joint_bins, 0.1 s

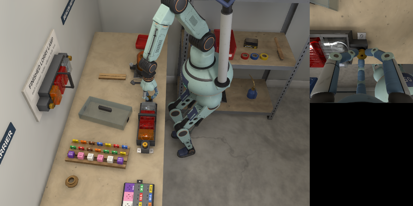R joints -25 22 127 -8 25 167, 327 163 73, -1 0 -100, -71 -71 1, 19, tips 0 -16 146, 16 10 146, -16 9 146. Torso joints 271. Base. Camera 539 1276 1323, -14 -64 -76, -98 22 0

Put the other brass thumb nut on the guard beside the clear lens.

128 128 128 128 128 128 39 128 127 128 131 129 128 126 129 128 128 128 128 128
